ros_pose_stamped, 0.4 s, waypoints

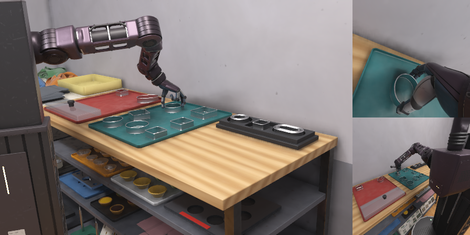R 263 -595 30, 0 0 -100, -10 -99 0, 69, tips 12 -2 104, 20 79 105, 5 80 105, -9 33 55, -18 33 50. Base. Camera -1202 -266 428, 93 -22 -29, -24 -97 -5
pose: {position: {x: 0.2635, y: -0.5955, z: 0.0304}, orientation: {x: 0.999, y: -0.052, z: 0.002, w: 0.002}}
gripper: {position: 0.0694}
thumb: {thumb_x: 0.0123, thumb_y: -0.0024, thumb_z: 0.1044}
index: {index_x: 0.0202, index_y: 0.0793, index_z: 0.1050}
middle: {middle_x: 0.0048, middle_y: 0.0799, middle_z: 0.1051}
ring: {ring_x: -0.0086, ring_y: 0.0333, ring_z: 0.0555}
little: {little_x: -0.0181, little_y: 0.0325, little_z: 0.0501}
base: {forward: 0.0000, left: 0.0000, turn_left: 0.000}

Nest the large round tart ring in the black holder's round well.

pose: {position: {x: 0.2636, y: -0.5953, z: 0.0369}, orientation: {x: 0.999, y: -0.052, z: 0.002, w: 0.002}}
gripper: {position: 0.0516}
thumb: {thumb_x: 0.0135, thumb_y: 0.0115, thumb_z: 0.1057}
index: {index_x: 0.0191, index_y: 0.0721, index_z: 0.1064}
middle: {middle_x: 0.0048, middle_y: 0.0749, middle_z: 0.1051}
ring: {ring_x: -0.0086, ring_y: 0.0333, ring_z: 0.0521}
little: {little_x: -0.0169, little_y: 0.0331, little_z: 0.0469}
